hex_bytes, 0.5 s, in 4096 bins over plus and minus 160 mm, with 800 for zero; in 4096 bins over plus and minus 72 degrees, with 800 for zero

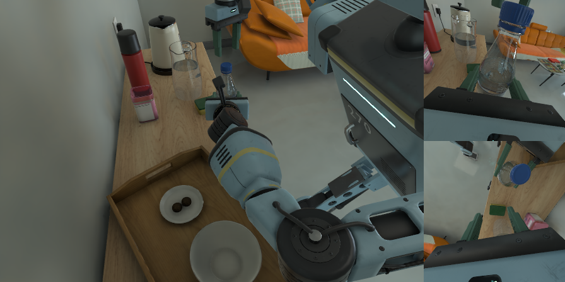R 28 329 712, -1 100 0, -77 0 -64, 56. L 22 441 635, 2 25 97, 100 0 -3, 58. Camera 615, -3 70 71, 100 5 0

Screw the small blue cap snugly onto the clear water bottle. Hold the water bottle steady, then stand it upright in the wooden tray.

7897857C68008008007D17E57CC2C581D7FD7ED8D0
